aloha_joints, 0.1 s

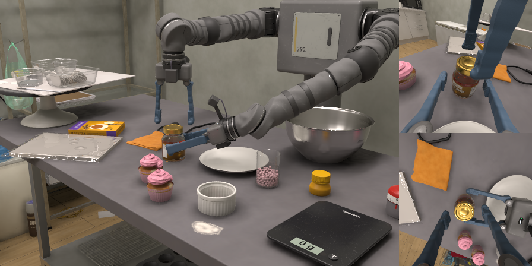R joints 86 8 -76 37 -143 117 137, 715 -139 124, 0 -1 -100, -52 85 -1, 82. L joints 79 10 -112 51 1 32 -113, 715 -123 51, 29 -88 -37, -95 -31 0, 94. Camera 1610 691 463, -74 -61 -30, -63 77 0
[1.378, 0.171, -1.962, 0.891, 0.014, 0.559, -1.966, 0.75, 1.507, 0.146, -1.324, 0.649, -2.494, 2.047, 2.390, 0.66]

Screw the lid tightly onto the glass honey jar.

[1.487, 0.342, -1.998, 1.135, 0.052, 0.508, -1.947, 0.76, 1.569, 0.206, -1.344, 0.780, -2.487, 2.153, 2.406, 0.66]
